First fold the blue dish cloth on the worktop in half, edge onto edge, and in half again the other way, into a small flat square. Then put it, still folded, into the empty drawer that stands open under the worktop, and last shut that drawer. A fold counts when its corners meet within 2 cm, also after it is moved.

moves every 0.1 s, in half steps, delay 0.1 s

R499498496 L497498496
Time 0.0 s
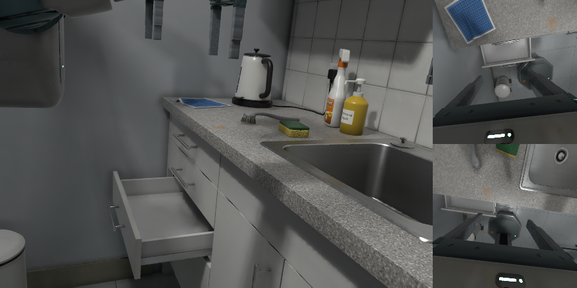C515 R504509495500600500536500407128e526454413 L446503575500600500536500407128e361431583

hold
L496498501
L495498505
L491500509500502498500
R498498498 L488500516e486512504
L483502521499504496500e480516503
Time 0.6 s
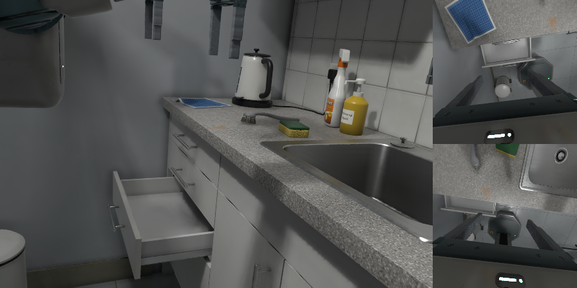C515 R505509494500600500536500407128e526454413 L445503576500600500536500407128e360432583

L480504525499504496500e474520504
L476506530499504496500e471528507
L473510535499506496500e467534509
L472514539499508494500e465540510
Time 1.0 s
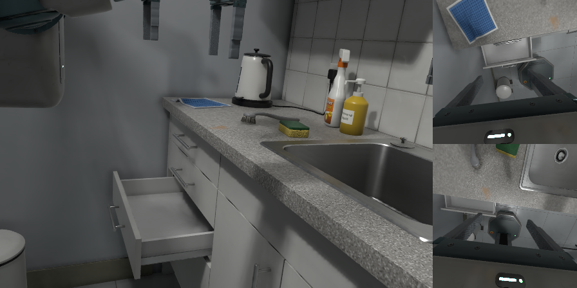C515 R504509495500600500536500407128e526454413 L443504580502600499534498406128e356435584

L470518541499508494500e463546510
L470522541497510494500e465552512
L470528541497512494500e468558513
L472532539497514494500
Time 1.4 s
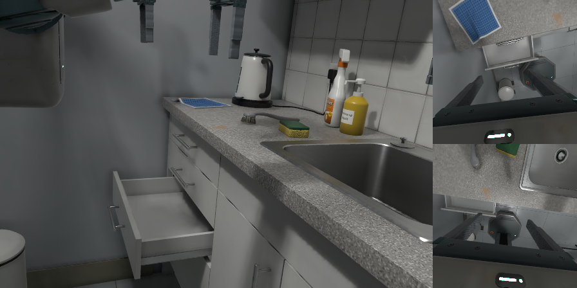C515 R504509495500600500536500407128e526454413 L438507587506600497530496405128e349443585

L474538539497516494500
L477544534497520494500e478574518
L483548531497522494500e485576519
L488552528497524494500e493582521
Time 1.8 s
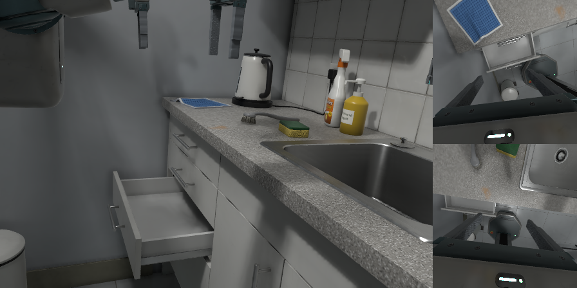C515 R504509495500600500536500407128e526454413 L434513593509599494521493403128e344453587

L496554525497526494500e501582522
L503558520497530496500e510588525
L511558517497532496500e518588525
L518558511497534496500e528586526
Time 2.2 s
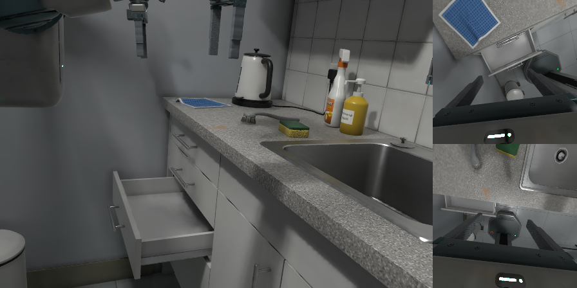C515 R504509495500600500536500407128e526454413 L433522598511599491507490401128e343465590

L525554506499536496500e537584527
L533552503502538498500
L540548500502540498500
L544544499504542497500
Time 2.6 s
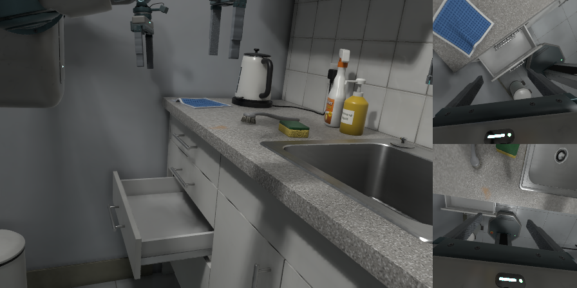C515 R504509495500600500536500407128e526454413 L437531600511599487488489401128e347478594

Re499504504 L548538496504542499500e562554522
L550532496506542499500e566548520
L554526493506542501500e572540521
L558522493508544501500e574532521
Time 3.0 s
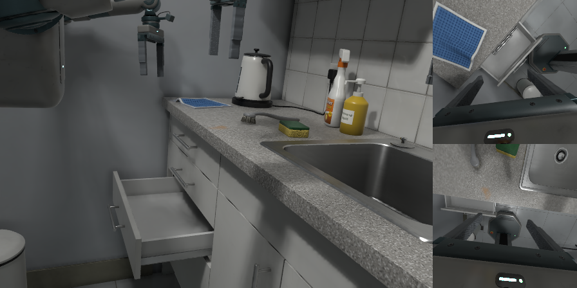C515 R505509495500600500536500407128e526454413 L444538600509599486467490406128e355486597

L556516493508540501500e572518517
L554510493510538500500e569514513
L550504494511536502500e565508512
L546500495511534502500e564504510
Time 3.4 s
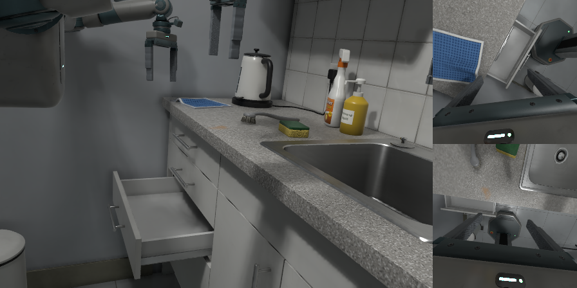C515 R505509495500600500536500407128e526454413 L453541599505599489446493416128e366490599

L542496497511532502500e562500508
L538494498511528502500e552498506
L534492499511526502500e547496505
L530492497511522502500e541494504
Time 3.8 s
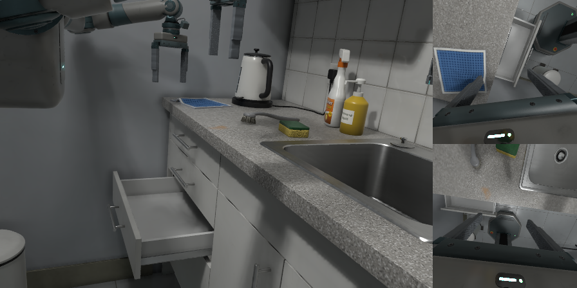C515 R504509495500600500536500407128e526454413 L460541599502600493432497427128e375490601

L526490498509518503500e541490504
L520492499507514503500e533490503
L516492497506512501500
L510492498
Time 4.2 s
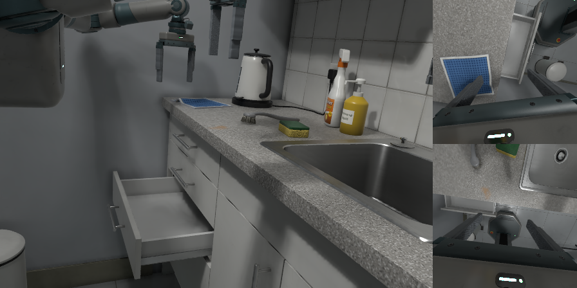C515 R504509495500600500536500407128e526454413 L465540599500600498425499434128e381489601

L506494497504506499500
hold
hold
L500498498500500500500
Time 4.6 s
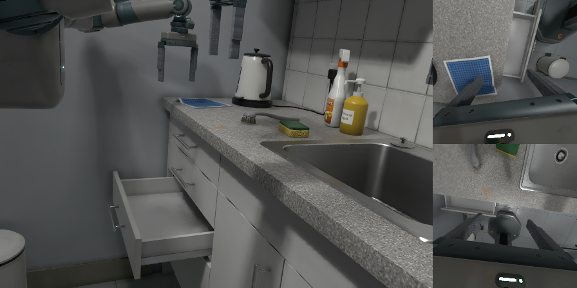C515 R504509495500600500536500407128e526454413 L466540599500600500422500437128e382488601

hold
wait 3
L499496496
L497494494
hold
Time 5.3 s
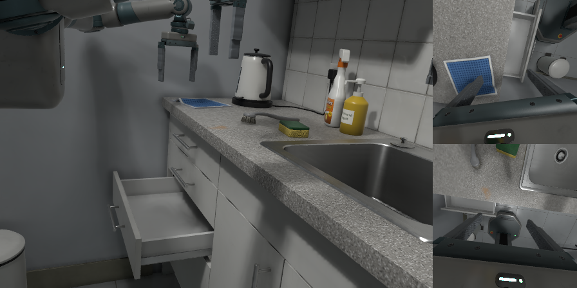C515 R504509495500600500536500407128e526454413 L466540599500600500422500437128e382488601

L497494494
hold
hold
hold
L519508507500500500460
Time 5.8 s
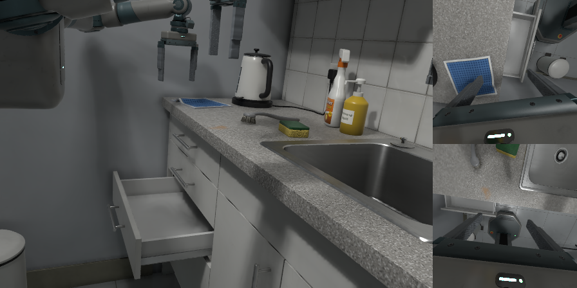C515 R504509495500600500536500407128e526454413 L466539599500600500422500437128e382488601

L541520516500500500460
L563538526500500500460
L571554529500500500460
L558564523502500500460
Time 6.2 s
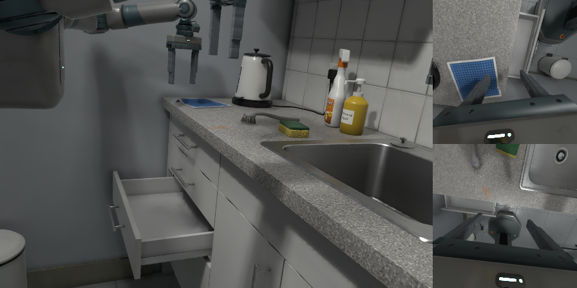C515 R504509495500600500536500407128e526454413 L472543602500600499422500437070e387489601

L537564514502500500475
L517544507
L506524501
hold
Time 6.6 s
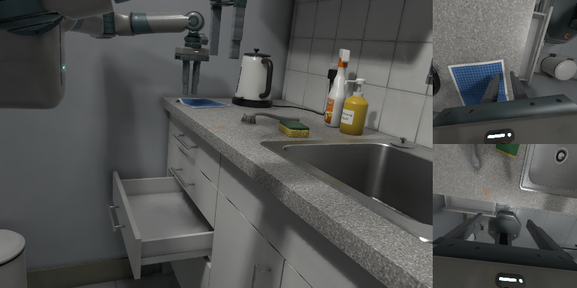C515 R505509495500600500536500407128e526454413 L479552604500600500422500437030e394493601

hold
hold
hold
L500516500
L502534500500502500500
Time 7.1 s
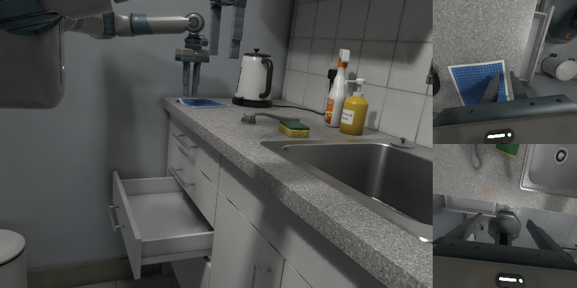C515 R504509495500600500536500407128e526454413 L479553604500600500422500437030e394493601

L502546500
L504546499
L502540500
L500534498
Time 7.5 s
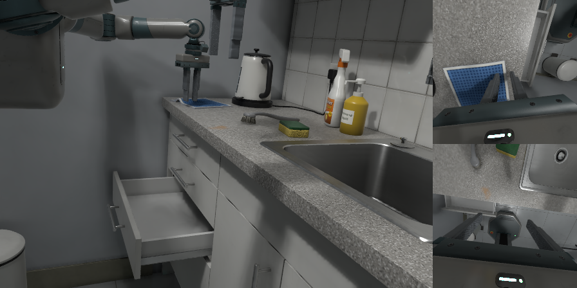C515 R504509495500600500536500407128e526454413 L480559605500600500422500438030e394495600

L500522498
hold
hold
hold
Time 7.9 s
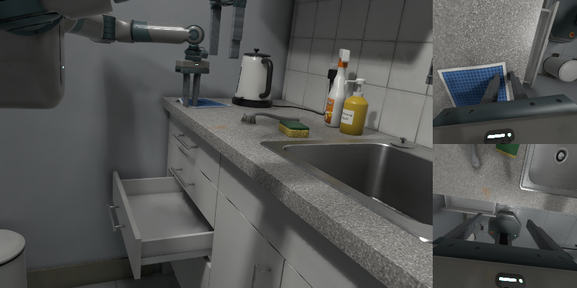C515 R504509495500600500536500407128e526454413 L480564605500600500422500438030e394497600

hold
L499502496500500500470
hold
L497502496
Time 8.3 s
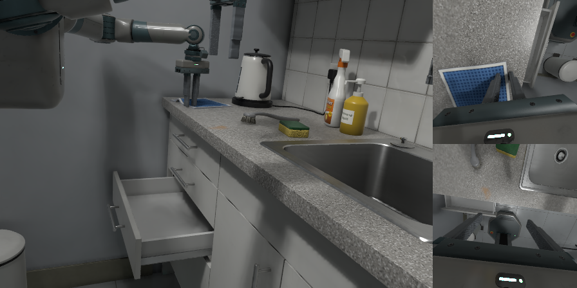C515 R504509495500600500536500407128e526454413 L480564605500600500422500438009e394497600

hold
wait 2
L509478507
L523452517e538480498
L539424528
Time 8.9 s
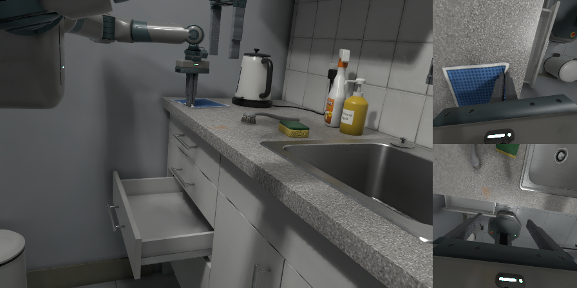C515 R504509495500600500536500407128e526454413 L480563605500600500421500438004e395497600

L550408535
L559402537
L563402539
L561412537
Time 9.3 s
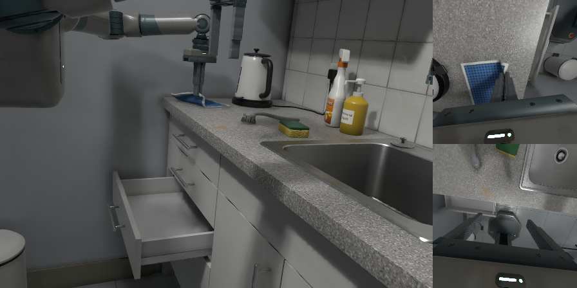C515 R504509495500600500536500407128e526454413 L487551610500600499421500438004e403492600

L554426532
L536450521
hold
hold
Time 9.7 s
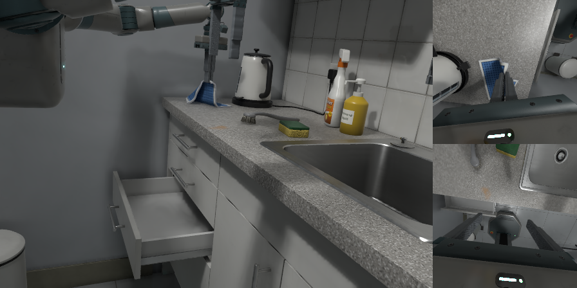C515 R505509495500600500536500407128e526454413 L496539616500600499422500438004e414488597

R497498496 L500494500
hold
hold
hold
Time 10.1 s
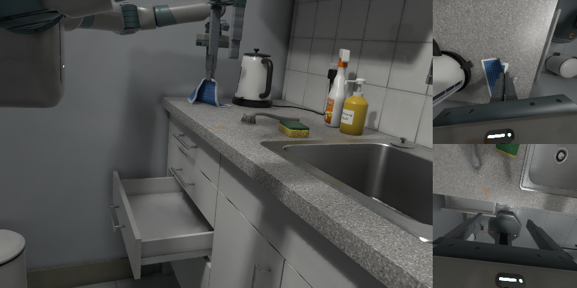C515 R504509495500600500536500407128e526454413 L497538617500600500422500438004e416487597

hold
hold
L514506510
L532516523
L548532535
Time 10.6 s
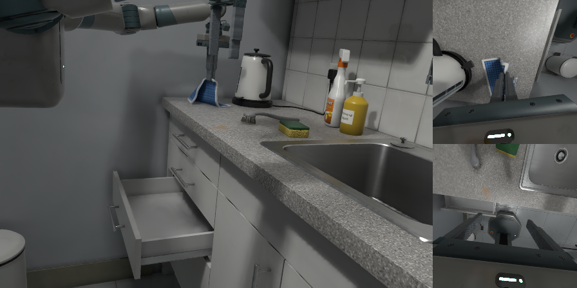C515 R504509495500600500536500407128e526454413 L498539618500600500421500438004e416487597

L557544542
L555560540
L548570537
L537576529
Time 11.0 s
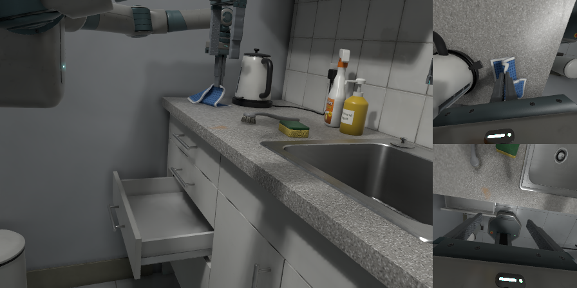C515 R505509495500600500536500407128e526454413 L507546624500600499422499438004e427489592

L528574522
L519566515
L511556508
L507536503
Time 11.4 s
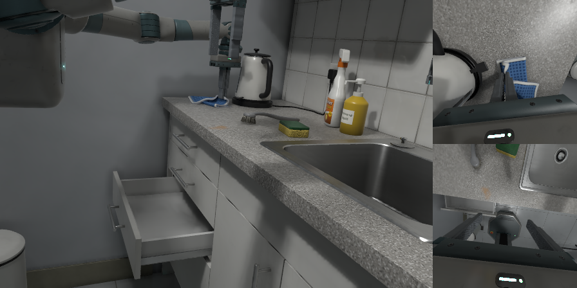C515 R504509495500600500536500407128e526454413 L512558628500600499421500438004e435493588

hold
hold
hold
hold
L497496496500500500524
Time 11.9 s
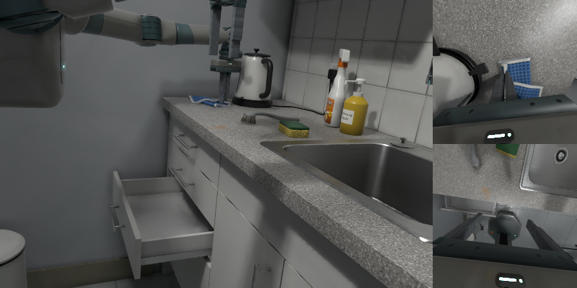C515 R504509495500600500536500407128e526454413 L513562628500600500422500438004e437495587

hold
hold
hold
L497492496
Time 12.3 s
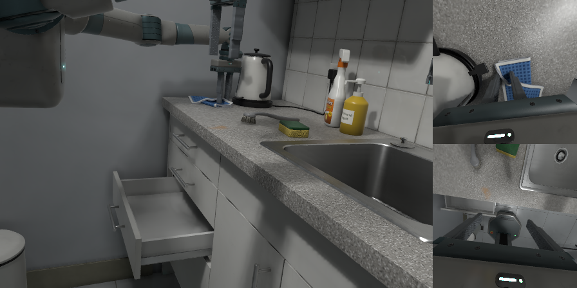C515 R504509495500600500536500407128e526454413 L513562629500600500422500438028e437495587

L496470499505500495500e483486509
L486446500509496491500e449480524
L451440496507484491500e416480542
L411450488501470496500
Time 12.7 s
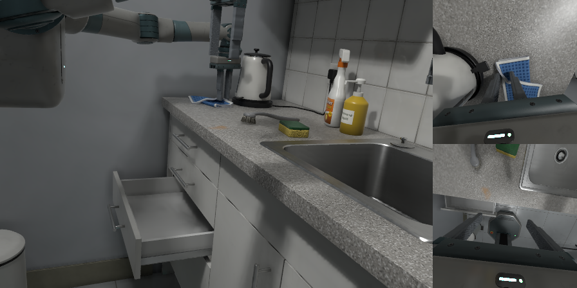C515 R505510495500600500536500407128e526454413 L512557629503600503422504437028e434494589

L377466481496460503500
L365476477493456505500
L373484478493460505500
L394488480493466505500
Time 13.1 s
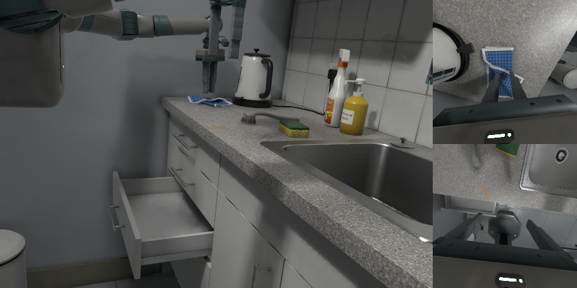C515 R504509495500600500536500407128e526454413 L494552627502600503436503423028e415492597

L431492485
L462494490
hold
hold
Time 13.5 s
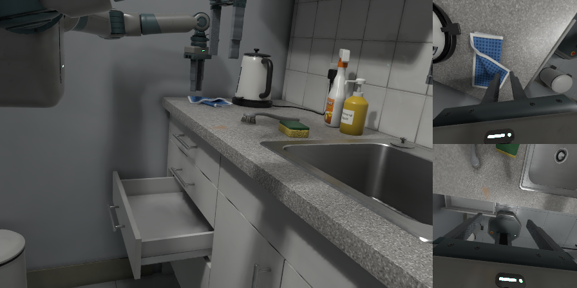C515 R504509495500600500536500407128e526454413 L483551625501600500446501416028e402493600

hold
hold
L491518493500498500500
L486538490
L484554488
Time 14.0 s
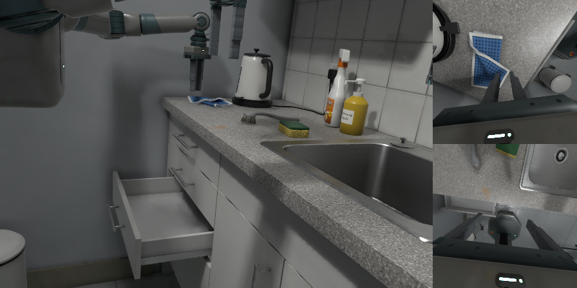C515 R504509495500600500536500407128e526454413 L483551625500600500446500416028e402493600

L484556488500498500500
L488552490e490514500
L493544491
L495528495
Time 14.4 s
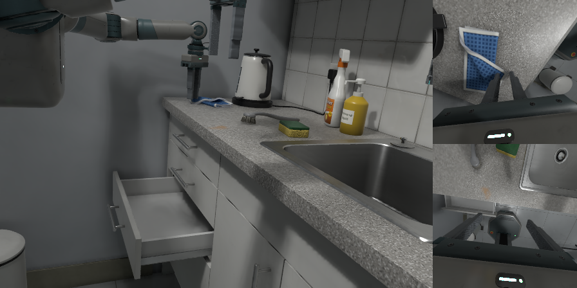C515 R504509495500600500536500407128e526454413 L481560624500600500447500415028e399496600

hold
hold
hold
hold
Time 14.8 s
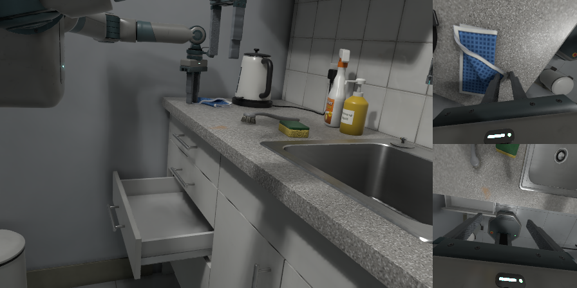C515 R504509494500600500536500407128e526454413 L480564623500600500447500415028e398496600

L498502498500500502472
hold
hold
hold
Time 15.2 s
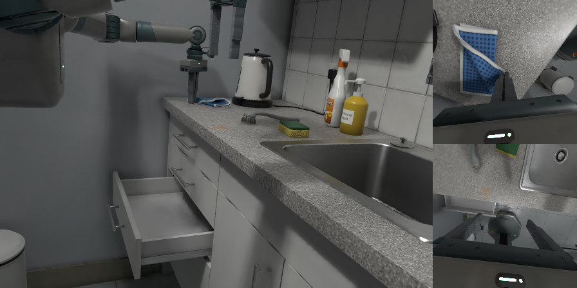C515 R504509495500600500536500407128e526454413 L480564624500600500447500415002e398496600

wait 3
L501478506500494500500
L505456517500490500500
L509430531500484500500
L513416543500480500500
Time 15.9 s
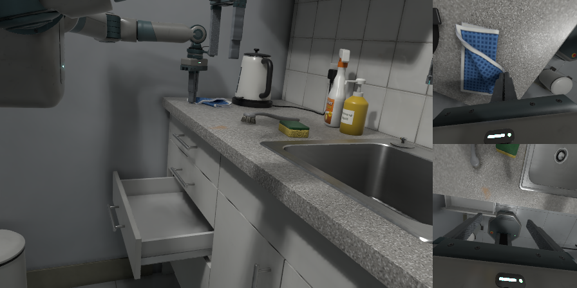C515 R504509495500600500536500407128e526454413 L481562625500600500449500414002e399496600

L519416556500478500500
L523426567502474500500
L531452578503472504500
L534482584505468507500
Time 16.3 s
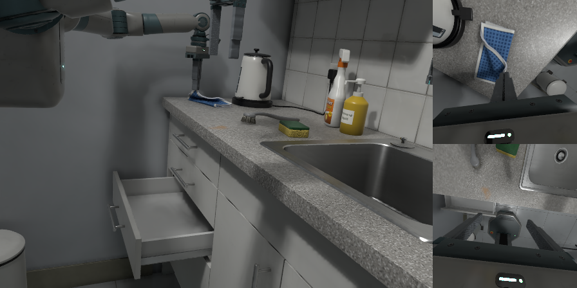C515 R504509495500600500536500407128e526454413 L484549633500600499459499409002e406492599

L529518580509468509500
L524544573516468510500
L514560561519470505500
L506564550522472499500
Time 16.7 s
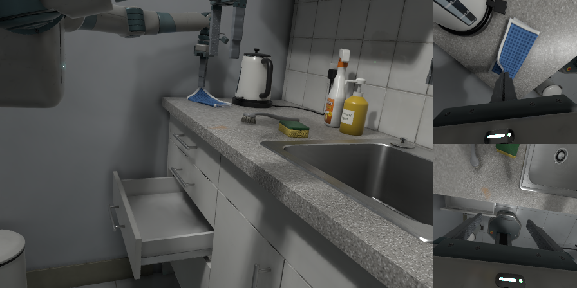C515 R505509495500600500536500407128e526454413 L489550646496600501475500403002e422490594

L501558534521476495500
L500546522517480491500
L500528510511486494500
hold
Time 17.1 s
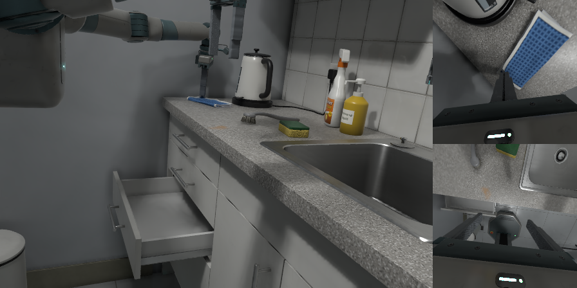C515 R504509495500600500536500407128e526454413 L490559653496599512488511401002e424494594

hold
hold
hold
hold
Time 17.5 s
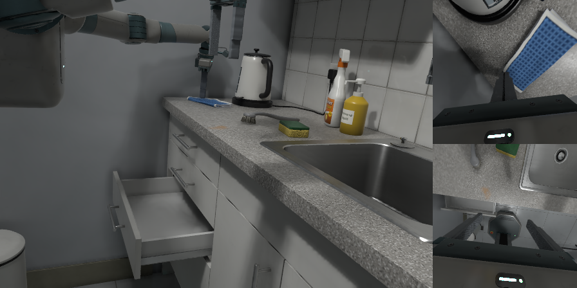C515 R505509495500600500536500407128e526454413 L490561654497599514492514401002e423495594

hold
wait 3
L497498496500500498526
hold
hold
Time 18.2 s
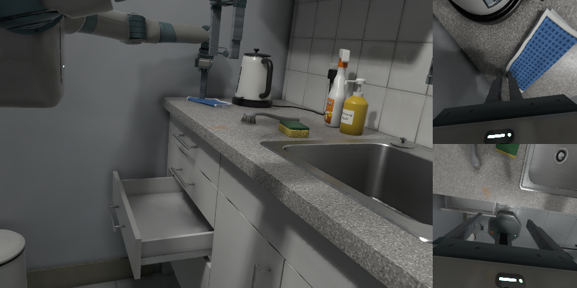C515 R504509495500600500536500407128e526454413 L490562654497599514492514401028e422495594

hold
L497488496500496500500
L495470497500486500500e515484496
L500456490498476498500e521474495
L510450476495466497500
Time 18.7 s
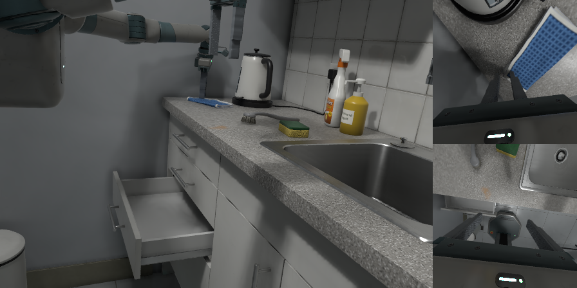C515 R504509495500600500536500407128e526454413 L490560654498599513494513401028e422495594

L526454457493460495500
L541466439493456495500
L551476429493454495500
L556484422493454495500
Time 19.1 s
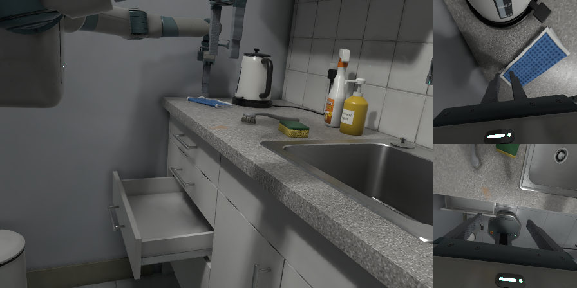C515 R504509495500600500536500407128e526454413 L493554649498599510514510402028e424491594

L558486422491454495500
L558486420491454495500
L558486422491454495500
L558486420493454495500
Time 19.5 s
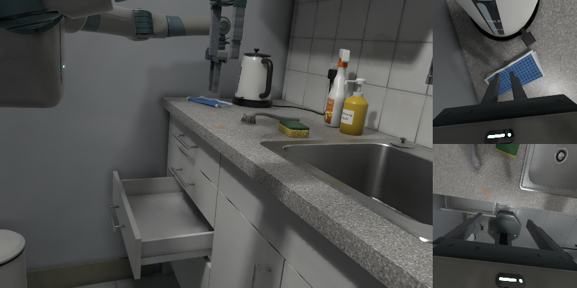C515 R505509495500600500536500407128e526454413 L502552637498600505539506408028e429491591

L553486429493458497500
L545488438493466497500e535496480
L530490457495476497500
L516492473498486498500
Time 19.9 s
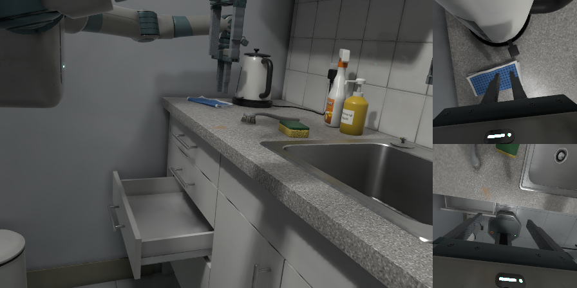C515 R504509495500600500536500407128e526454413 L511550626499600501559502419028e435492589

hold
hold
hold
hold
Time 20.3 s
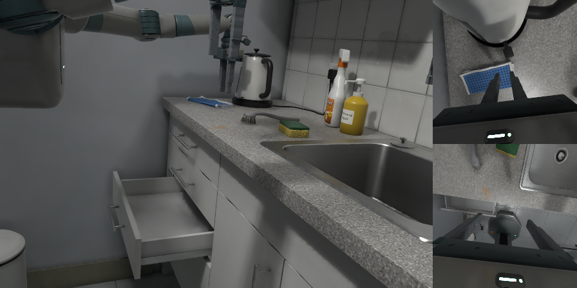C515 R504509495500600500536500407128e526454413 L513550623500600500564500423028e436491588

L501520494500492500500
L503542491500486500500
L504558489500482500500
L505560491500482498500
L503552491
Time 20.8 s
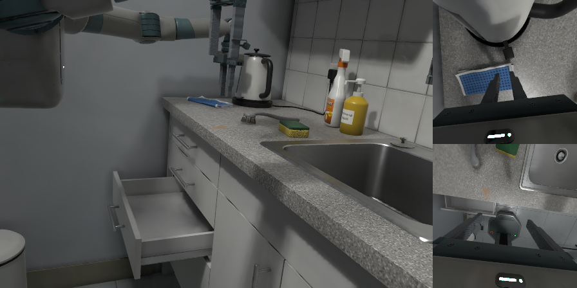C515 R504509495500600500536500407128e526454413 L514555623500600500568500427028e436494588

L499544494
L497528496
L497514496
hold
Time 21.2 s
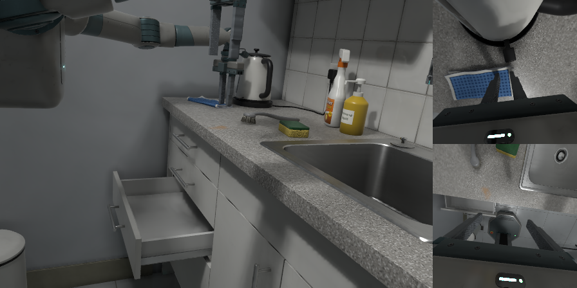C515 R504509495500600500536500407128e526454413 L514563622500600500572500430028e436498588

hold
hold
L497502496500500502490
L497502496500500502490
L497502496500500500490
